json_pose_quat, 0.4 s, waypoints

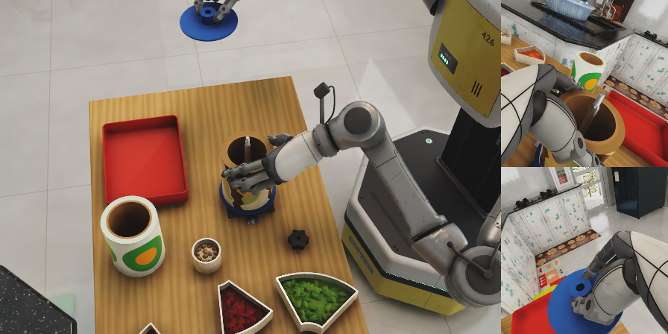R 622 -250 978, 64 43 -64, 56 -83 0, 12, tips 15 31 133, 16 70 134, 7 49 67, -11 46 60. L 663 24 841, 41 -70 -59, -86 -50 0, 100, tips 9 6 134, 26 -113 135, 7 -109 136, -11 -107 131. Base. Camera 982 701 1805, -26 -54 -80, -90 43 0
{"right": {"position": [0.622, -0.250, 0.978], "rotation": [0.124, -0.867, -0.262, -0.406], "gripper": 0.012, "thumb": [0.015, 0.031, 0.133], "index": [0.016, 0.070, 0.134], "middle": [0.007, 0.049, 0.067], "ring": [-0.011, 0.046, 0.060]}, "left": {"position": [0.663, 0.024, 0.841], "rotation": [0.226, 0.772, -0.445, 0.393], "gripper": 0.100, "thumb": [0.009, 0.006, 0.134], "index": [0.026, -0.113, 0.135], "middle": [0.007, -0.109, 0.136], "ring": [-0.011, -0.107, 0.131]}, "base": [0.000, 0.000, 0.000]}

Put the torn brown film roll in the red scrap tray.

{"right": {"gripper": 0.000, "thumb": [0.016, 0.065, 0.119], "index": [0.023, 0.034, 0.118], "middle": [0.007, 0.048, 0.068]}, "left": {"position": [0.663, 0.024, 0.900], "rotation": [0.222, 0.778, -0.437, 0.394], "gripper": 0.085, "thumb": [0.009, -0.036, 0.135], "index": [0.024, -0.086, 0.139], "middle": [0.007, -0.094, 0.136], "ring": [-0.011, -0.101, 0.132]}}
